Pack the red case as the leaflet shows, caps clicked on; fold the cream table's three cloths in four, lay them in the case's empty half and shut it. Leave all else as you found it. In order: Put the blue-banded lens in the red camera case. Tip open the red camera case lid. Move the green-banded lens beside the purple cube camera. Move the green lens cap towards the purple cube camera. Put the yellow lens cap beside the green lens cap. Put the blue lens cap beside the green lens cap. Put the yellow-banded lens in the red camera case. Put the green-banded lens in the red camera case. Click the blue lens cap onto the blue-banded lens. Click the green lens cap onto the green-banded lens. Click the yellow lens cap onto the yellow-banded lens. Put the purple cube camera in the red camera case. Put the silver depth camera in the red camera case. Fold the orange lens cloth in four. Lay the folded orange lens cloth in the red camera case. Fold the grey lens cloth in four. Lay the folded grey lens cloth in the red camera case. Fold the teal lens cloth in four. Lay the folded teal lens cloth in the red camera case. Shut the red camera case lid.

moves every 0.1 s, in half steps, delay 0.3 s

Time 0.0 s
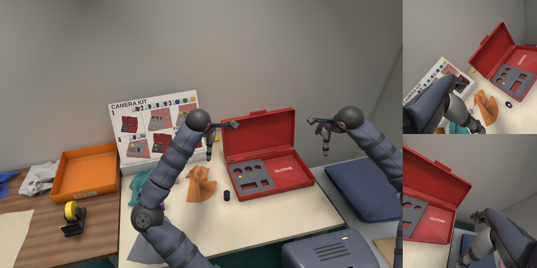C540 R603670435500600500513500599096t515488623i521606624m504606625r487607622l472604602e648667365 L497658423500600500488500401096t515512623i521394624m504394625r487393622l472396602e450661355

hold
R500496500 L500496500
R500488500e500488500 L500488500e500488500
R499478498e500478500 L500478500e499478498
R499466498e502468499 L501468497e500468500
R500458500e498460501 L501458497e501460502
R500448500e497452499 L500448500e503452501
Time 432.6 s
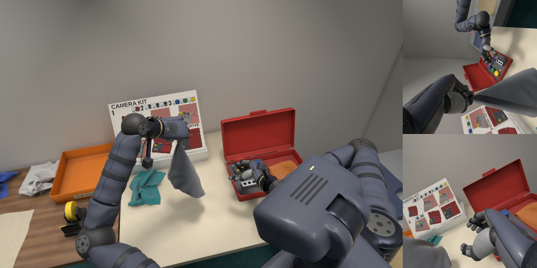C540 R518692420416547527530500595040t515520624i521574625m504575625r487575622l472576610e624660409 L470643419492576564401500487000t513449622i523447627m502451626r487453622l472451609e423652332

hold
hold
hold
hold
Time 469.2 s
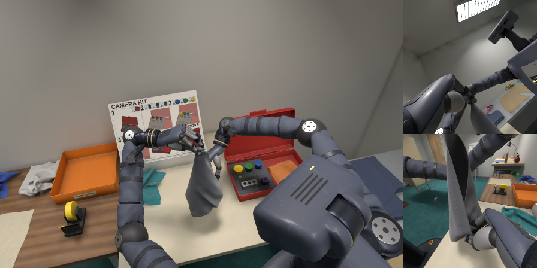C540 R499692410518577438404500472000t514541624i521551626m506548626r487547622l472549610e579638411 L488641399581558486443582509000t515441619i522455624m506448627r487453622l472451609e437675346

R504498503499504503500 L496500500
R506498503500510504500 L491500500500496500500
R508496507499518507500 L485502501499494503500
R511494508500522509500 L480502501500492504500
R512492509501524511500 L477502503500492504500
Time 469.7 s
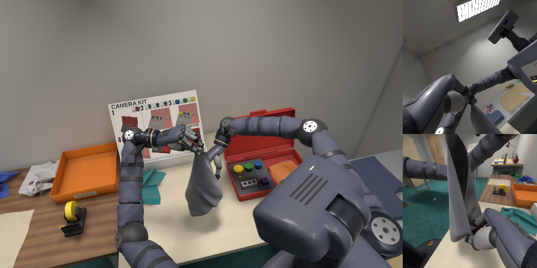C540 R500692411514577438403498475000t514541624i521551626m506548626r487547622l472549610e582637412 L487641399581558487443582509000t515441619i522455624m506448627r487453622l472451609e437675345

R512494509499526512500 L477504503499492503500
R512494509499526512500 L478506505499490503500
R509494509499524512500 L480506504500490504500
R509492509501524511500 L479504502500492504500
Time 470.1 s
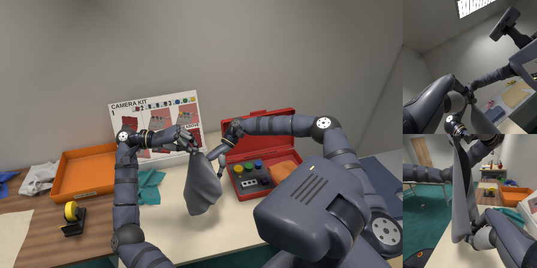C540 R501691412500577437401492490000t514540624i521551626m506548626r487547622l472549610e590636412 L483642400580560491441580506000t515441619i522455624m506448627r487453622l472451609e435675344

R511492508501524511500 L479506502498492505500
R511492508499524512500 L480508504498490505500
R510492506499524512500 L480508506500490504500
R508492507501524511500 L480508504499492503500
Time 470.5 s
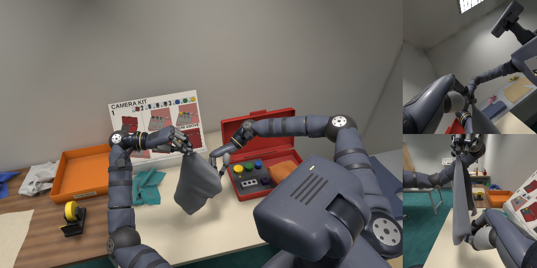C540 R502689415482577439402484509000t514540624i521551626m506548626r487547622l472549610e602636412 L478643401579562496438579501000t515441619i522455624m506448627r487453622l472451609e432674342

R508492507501524511500 L480508504499492503500
R507492505504524507500 L480510504500490504500
R507490505508526502500 L480510504500490504500
R507490505512526501500 L480510504500492504500
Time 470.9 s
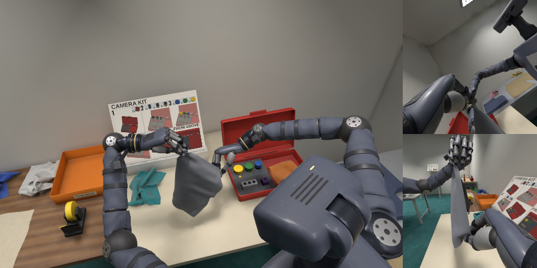C540 R504687417463574444407475528000t514540625i521551626m506548626r487547622l472549610e614637410 L473645402577564502436577496000t515441619i522455624m506448627r487453622l472451609e430674339

R506490503512524501500 L480510506499492503500
R505490504511524499500 L482512505497490504500e487498484
R505490504511524499500 L482514505498490505500e487498484
R503490501511524499500 L481512503500492504500e489496488
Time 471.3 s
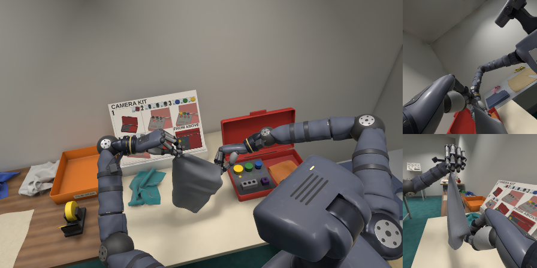C540 R505685418453577458414471543000t514540625i521551626m506547626r487547622l472549610e620632407 L469648404574566506434575491000t515441619i522455624m506448627r487453622l472451609e428674337

R503490501511524499500 L482512505500492504500e492498489
R502490504512524501500 L483514507500490504500
R502490504512524501500 L483516507499490503500
R502490504511524499500e490466485 L483516507499490503500
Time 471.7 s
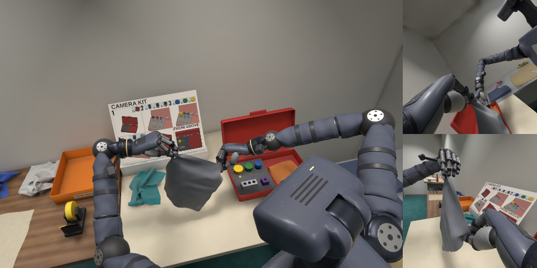C540 R505683419447580473423468555000t515540625i521551626m506547626r487547622l472549610e621623403 L465651405572569511432572486000t515441619i522455624m506448627r487453622l472451609e426674334

R500490504511524499500 L483516507500492504500
R502490504511524499500 L485516506500492504500
R501490502511524499500e486482494 L485516506500490504500
R499490503507522496500e484482495 L485518506500490504500
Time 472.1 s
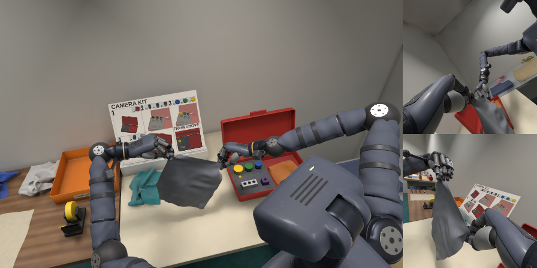C540 R506681421443582490434463565000t515540625i521551626m506547625r487547622l472549610e619616400 L461654407569571515432571481000t515441619i522455624m506448627r487453622l472451609e424675331

R497492504504518491500e472470490 L486518508499492503500
R496490505500514484500e460450476 L486518508499492503500
R493490504497512477500e450436466 L486518508500490504500
R493488504496512475500e441432457 L488518507498490505500
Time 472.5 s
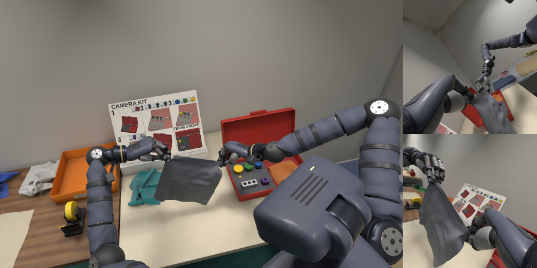C540 R506679423446584504444461573000t515540625i521551626m506546625r487547622l472549610e615611398 L458658409566573520431569476000t515441619i522455624m506448627r487453622l472451609e423676329

R493486504496512475500e436432448 L488520507498492505500
R494488506494510476500e430436442 L488520507499492503500
R493488508494510476500e429444440 L489520508499490503500
R492488506496512475500e437458450 L490520507500490504500
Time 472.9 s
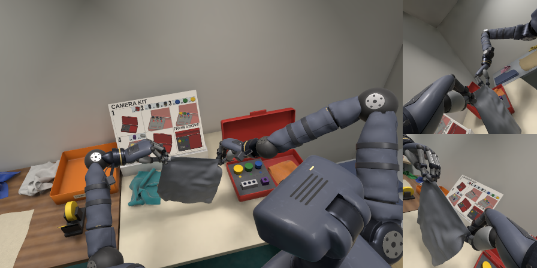C540 R505678423459591505445471578000t515540625i521551626m506546625r487547622l472549610e607600393 L455662410562575523431566472000t515441619i522455624m506448627r487453622l472451609e423676327

R491488505496512475500e447474465 L490520507500490504500
R492490506494512476500e464492488 L490520507500492504500
R491490505495510478500e480508509 L491520509500492504500
R493494504495510478500e490520524 L493520508499492503500
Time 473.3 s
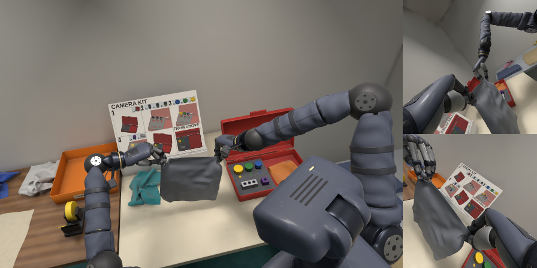C540 R504675425479598504448485584000t515541624i521551626m506546625r487547622l472549610e590588380 L452667412558577527431564466000t515441619i522455624m506448627r487453622l472451609e422678325

R493494504494508480500e490522528 L495518507499492503500
R495494503496506484500e491518521 L496514505499494503500
R496494502497504490500 L497508504499496503500
hold
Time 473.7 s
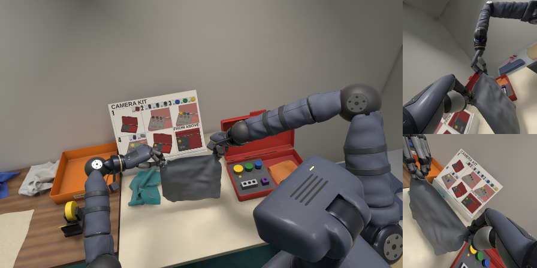C540 R503674426493600502452495588000t515541624i521552626m506546625r487547622l472549610e587590382 L451671414555578530432563462000t515441619i522455624m506448627r487453622l472451609e421679323

L500498500
R500500500
hold
hold
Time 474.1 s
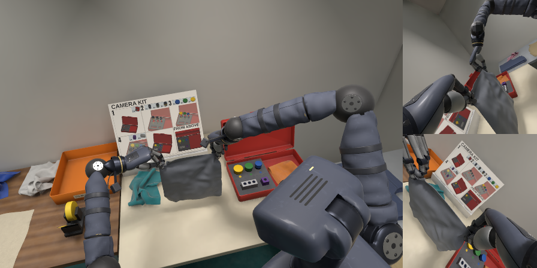C540 R502673426499600500454500589000t515541624i521552626m506546625r487547622l472549610e586592385 L450672415553579531432561460000t515441619i522455624m506448627r487453622l472451609e421680323

L500500500
hold
hold
hold
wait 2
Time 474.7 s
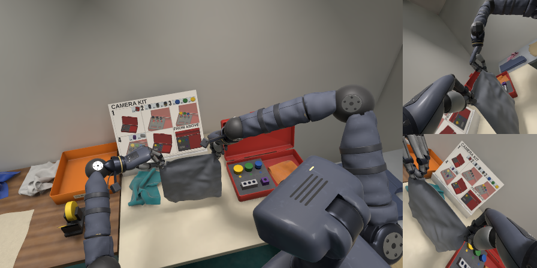C540 R502673426499600500454500589000t515541624i521552626m506546625r487547622l472549610e586592385 L450672415553579531432561460000t515441619i522455624m506448627r487453622l472451609e421680323

R503508496e502506508 L500508496
R502518492e503512514 L502518492
R502528487e503516519 L502528487
R503534485e503520523 L503532485
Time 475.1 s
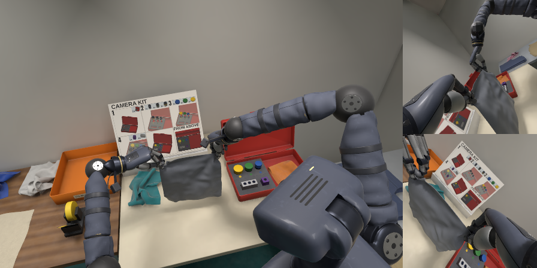C540 R502674426499600500454500589000t515541624i521552626m506546625r487547622l472549610e586593385 L450673414553579531432561460000t515441619i522455624m506448627r487453622l472451609e421680322

R504534482e504522525 L504534482
R506534481e505526527 L506534481
R507532478499500498500e507526526 L507532478
R506530477e504528525 L506528477498500501500
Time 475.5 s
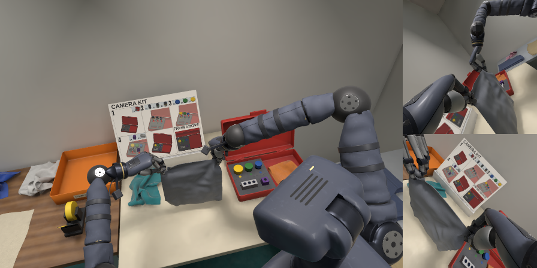C540 R503680423499600500454500589000t515541624i521552626m506546625r487547622l472549610e587597390 L451679411553579531432561460000t515441619i522455624m506448627r487453622l472451609e420684318

R506528474e505526522 L505526475497500504500
R505526472e501518515 L505526472
R505526472497500499500e494508506 L507526471499500503500
R505526472 L505526472499500503500
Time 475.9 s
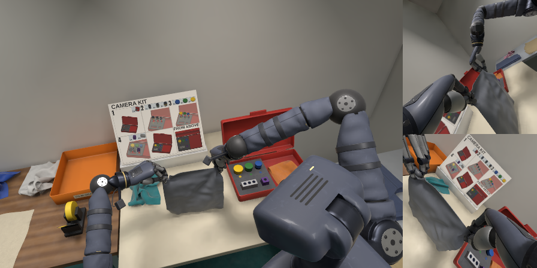C540 R504687418500600499454501589000t515541624i521552626m506546625r487547622l472549610e588602395 L452686406552580530431560460000t515441619i522455624m506448627r487453622l472451609e419687312

R505526472 L505526472497500504500
R507526471499500498500 L505528472
R507526471 L508526473498500501500
R505528472497502499500 L508526473499500503500
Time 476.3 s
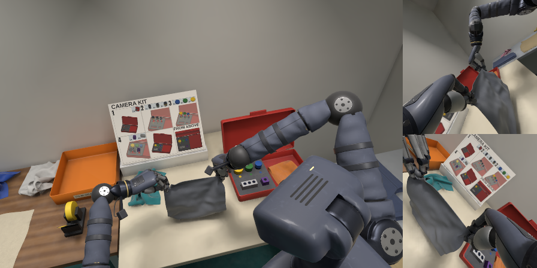C540 R505693412500600498454502589000t515541624i521552626m506546625r487547622l472549610e587604396 L453692400550581530430558459000t515441619i522455624m506448627r487453622l472451609e418689305

R505528472 L505526472497502504500
R506526474 L505526472
R506526474499500498500 L505526472499500503500
R507526471e491516512 L506526474497500504500
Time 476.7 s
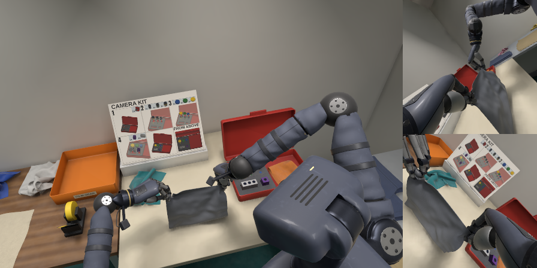C540 R506699406501600497455503589000t515541624i521552626m506546625r487547622l472549610e584605397 L455698394549583528429556458000t515441619i522455624m506448627r487453622l472451609e418691298

R507526471497500499500e495528521 L505526472
R506526474e493526517 L508526473499500503500
R506528474 L508526473499500503500
R505526472497500499500e489526513 L507526471497500504500
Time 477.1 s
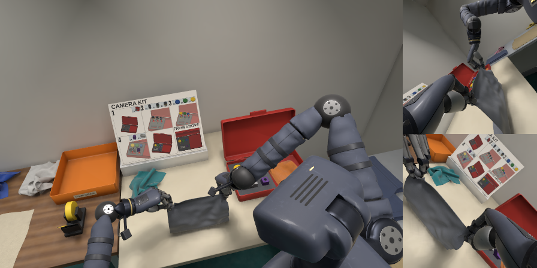C540 R508704400502600496455504589000t515541624i521552626m506546625r487547622l472549610e582609399 L456703388547584527427554458000t515441619i522455624m506448627r487453622l472451609e418691291

R505526472e495536521 L505526472
R505526472e492534518 L506526474499500503500
R508528473e489534517 L506526474497500504500
R506526474499500498500e493540520 L506524474
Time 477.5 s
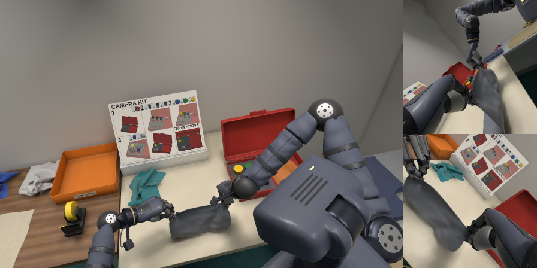C540 R509710394502600495455506589000t515541624i521552626m506546625r487547622l472549610e580615402 L457709382545585526426552457000t515441619i522455624m506448627r487453622l472451609e417691285

R505520479 L504520478
R504512486 L504512486498500501500
R501506493 L502504495
L501502497
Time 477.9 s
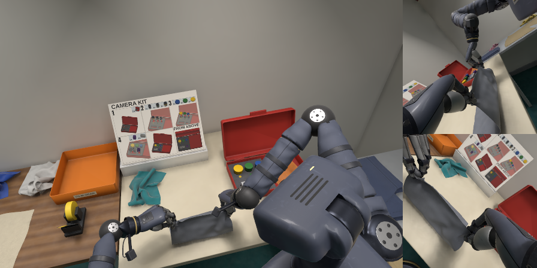C540 R510715388503600494455507589000t515541624i521552626m506546625r487547622l472549610e578622406 L458715377544586525426551457000t515441619i522455624m506448627r487453622l472451609e417690279

hold
hold
hold
hold
hold
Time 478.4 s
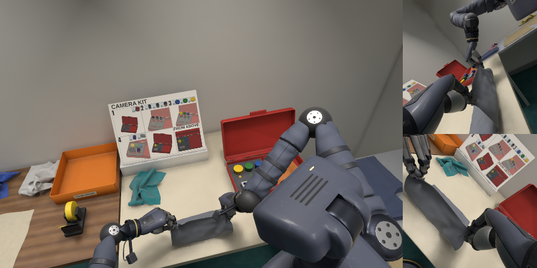C540 R510716388503600494455507589000t515541624i521552626m506546625r487547622l472549610e577622406 L459715376543587525425550456000t515441619i522455624m506448627r487453622l472451609e417690278

R500508500497500499500e504514507 L499506498
R499516498495500498500e505528513 L500514496
R497522499495500498500e504540516 L499522494
R494526506494500497500e504538516 L496526497
R493524513491500496500e503526510 L496524505
R493520522490502494500e506514506 L495520512499502503500
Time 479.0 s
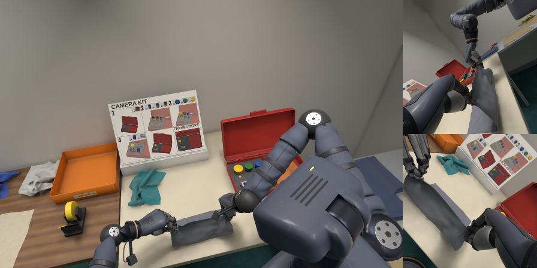C540 R510719387504600491455509589000t515541624i521552626m506546625r487547622l472549610e578628408 L458718375543587525425550456000t515441619i522455624m506448627r487453622l472451609e418691277

R491518525488504495500e505512504 L494518519
R491518525488504495500 L493516522499502503500
R492518527491502496500 L493516524499504503500
R493518524491502496500 L493516524
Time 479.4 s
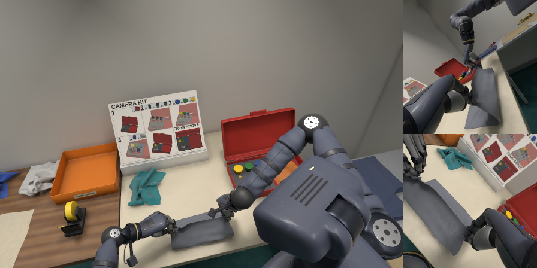C540 R509723390508599485456517588000t515541624i521552626m506546625r487547622l472549610e578631409 L457722377543587524424549457000t515441619i522455624m506448627r487453622l472451609e418693279

R493516524488502495500 L493516524499502503500
R493516524488504495500 L493516522499502503500
R493518524489504497500 L494518523499502503500
R493518522489504497500 L494518523499502503500
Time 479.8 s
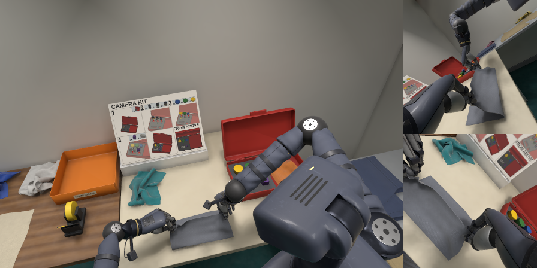C540 R507727396511596476459527587000t515541624i521552626m506546625r487547622l472549610e579636411 L455726383542588523423548458000t515441619i522455624m506448627r487453622l472451609e420697287

R494518519488502495500 L493518524499502503500e504502529
R494516519490502494500 L492518523499502503500
R493516522490504494500 L493520522497502504500
R493516520489504497500 L495518521
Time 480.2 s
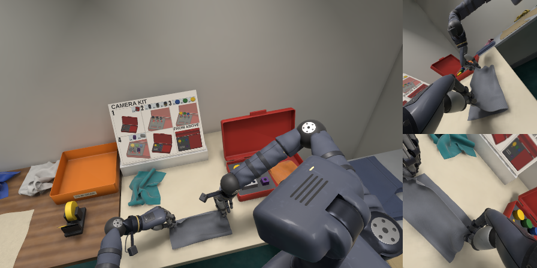C540 R506731400513594468462534586000t515541624i521552626m506547625r487547622l472549610e579639412 L454730387541589521421546459000t515441619i522455624m506448627r487453622l472451609e421699291

R495514516492502498500 L495514516499502503500
R498508510496502497500 L497508511
R500504504 L498504505
hold
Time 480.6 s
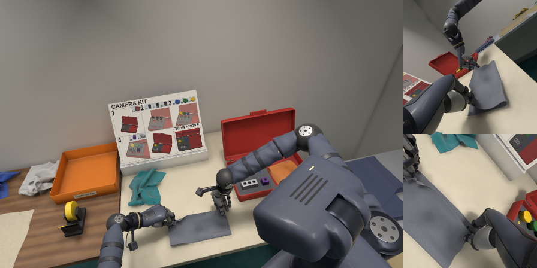C540 R504735405516590460465543583000t515541624i521552626m506547625r487547622l472549610e578644412 L453734392540590519420544460000t515441619i522455624m506448627r487453622l472451609e423700299

R500500500
hold
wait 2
Rt504532484i498479491m499492495l500501500 Lt503485491i497514493m499512493r500499500l500499500
Rt502519492i499489495m499499498r500505500l499505500 Lt502498498i498505497m499506496r500495500l499495500
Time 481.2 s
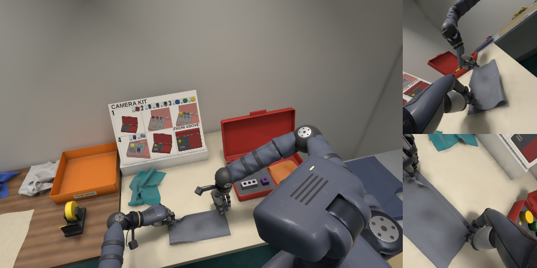C540 R504735405516590460466543583000t515542624i521552626m506547625r487547622l472549610e577645412 L452735393539590519419544460000t515441619i522455624m506448627r487453622l472451609e423700299

Rt501501499i500501499m499508500r500510501l500509500 Lt501516504i499492501m499495499r500490500l500492500
Rt500494500i500506499m501511500r500510500l501509500 Lt502523506i500486503m500492501r500493499l500491500
Rt500492501i499505499m501511501r500507500 Lt502527507i500485503m500494500r500492500
Rt500492501i499505499l500504500 Lt503531508i500480504m500495500r500496500l500495500
Rt500497500i500502500m500503500 Lt504535509i500477505
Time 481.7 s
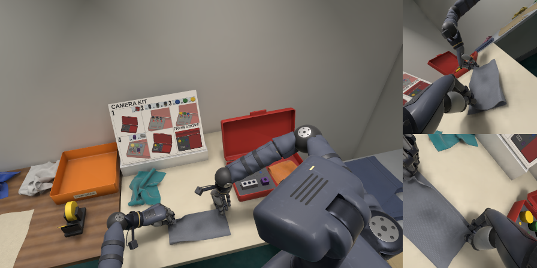C540 R504735405516590460466543583000t515542624i522555626m504551625r487554622l472555609e577645412 L452735393539590520419544460000t513442618i521456622m503447625r487446622l472445609e423700299

Rm500499500 Lt505539509i501473506
Rt500501500i500499500m500499500l500501500 Lt506543510i500470508
Ri500499500 Lt507546510i500468508
Rt500493500i500506500m500507500r500507500l500507500 Lt509555509i499456508m500490502r500493500l500493500
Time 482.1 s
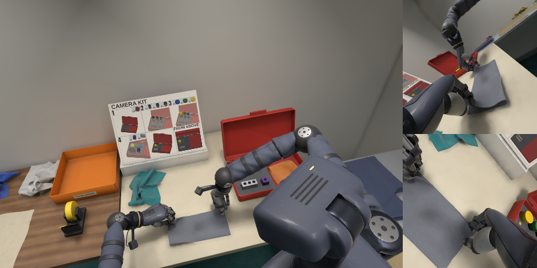C540 R504735405516590460466543583010t515535624i521560625m504559625r487559622l472561609e577645412 L452735393539590520419544460000t513444616i520457618m503446624r487441622l472439609e423700299

Rt500493500 L500498500t511557508i499453507m500490501
Lt512559509m500490502
Lt513559509i498453508m500490502
Li498452509
Lt514558509i499451509
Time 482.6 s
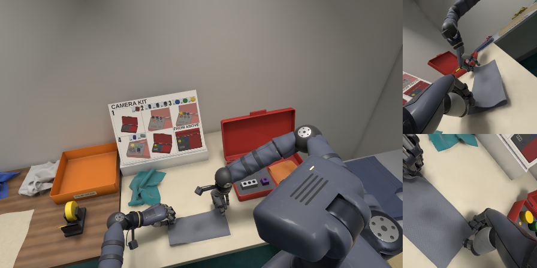C540 R504735405516590460466543583020t515529624i521564625m504565625r487565622l472567610e577645412 L452735393539590519419544460000t513445615i520457617m503444623r487435622l472433609e423700299

Lt518558508i499449509m501497501
Li498446508
Lt519557508i499445508
Lt520557508i499444508
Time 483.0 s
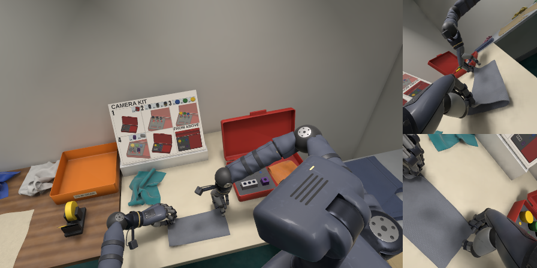C540 R504735405516590460466543583022t515528624i521565625m504566625r487566622l472568609e577645412 L452735393539590520419544460000t511447616i520458617m503435625r487434622l472432609e423700299

Lt522557507
Lt523557507i500443508
Lt524557506i500443507
Lt523556506i501443507
Lt523556506i502442507
Lt521556506i503442507
Lt524556506
Li503442508
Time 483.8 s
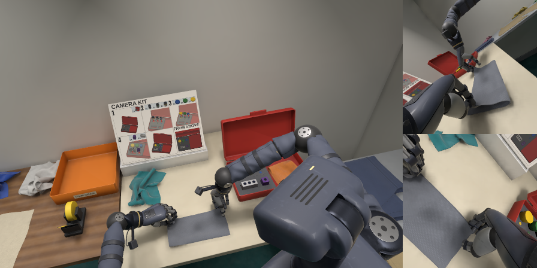C540 R504735405516590460466543583022t515528624i521565625m504566625r487566622l472568609e577645412 L452735393539590520419544460000t511449617i520460618m504434625r487434622l472432609e423700299

Lt523557506
hold
hold
hold
hold
Lt524557506
Li502442508
Lt521557506
Lt524557506i502443507
Lt523557506
Lt524557506
Li502443508
Lt523558506
Lt524558506
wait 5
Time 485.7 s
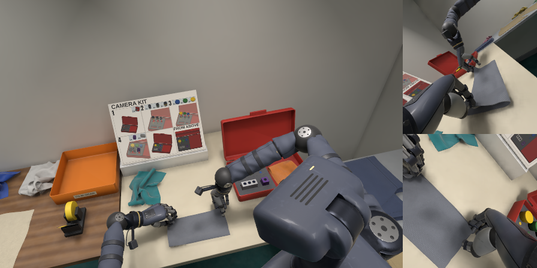C540 R504735405516590460466543583022t515528624i521565625m504566625r487566622l472568609e577645412 L452735393539590520419544460000t511449617i520460618m504434625r487434622l472432609e423700299

Lt524559506
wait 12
R498496505t500494500i500506500m500506500r500507500l500507500 L497492499t524562505i502444508m500497500r500496500l501497500
R497488515 L493476499t524563504i502439506m500495500r500495500l501495500
R493476522501496502500t500494500i500506500m500506500r500506500e499488498 L486462499498498501500t522561505i501444508m500497500r500497500l500497500
R491468521505490504500t500494500i500506500m500506500r500506500l501506500e501480497 L481452499496492502500t523565503i501440506m500495500r500495500l500495500
R488464511510482506500t500494500i500506500m500505500r500505500 L479452500496484505500t521562504m501500500r500499500l500499500
R485462497514476509500t500494500i500506500m500506500r500506500l500506500 L479458502493476508500t520566503i501441506m500496500r500496500l500496500
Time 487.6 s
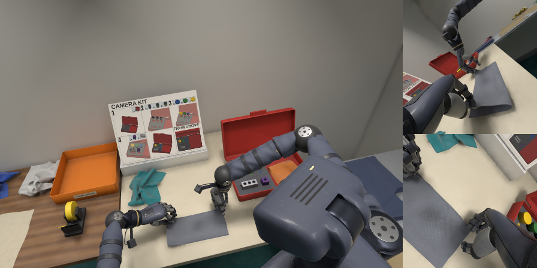C540 R504733407516590460466543583032t515523624i521570625m504571625r487572622l472574610e577644412 L451731393539590520420544460000t511449617i520460618m504431625r487431622l473429609e423699299

R484464488516472509500t500495500i500505500m500505500r500504500l500504500 L480466504491472509500t523563504i501441507m500501500r500501500l500501500
R486466487516472509500t500495500i500504500m500505500r500504500l500504500 L480470506491470512500t522566502i501436505m500497500r500497500l500497500
R486472487515472510500t500495500i500504500m500504500r500505500l500504500 L480472506491468512500t520562504i501442508m500501500r500501500l500501500
R486478487510470510500i500503500 L480470506491468509500t519566502i501436506m500497500r500497500l500497500
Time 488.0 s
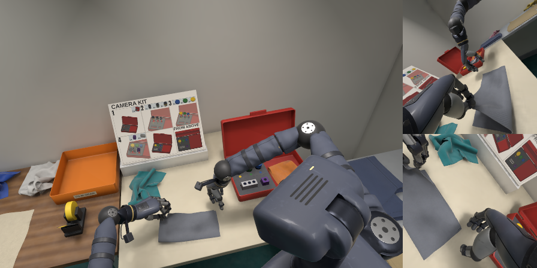C540 R500725409517594472449533579047t515516624i521578625m504578626r487579622l472581610e579638411 L446721393531593521425537445000t511451618i520461617m504428625r487427622l472425609e418692295

R486486487507468510500t500497500i500503500m500503500r500503500l500503500e506492499 L480470509491468509500t517563504m500499500r501500500l500499500
R485494485505468509500e504498500 L480472509491470512500t516566503i501437507m500497500r500497500l500497500
R484500483503468510500t500497500i500503500m500503500r500502500l500502500e505504502 L481476508491470509500m500498500
R486502483503468510500 L483482507492468506500t515566503
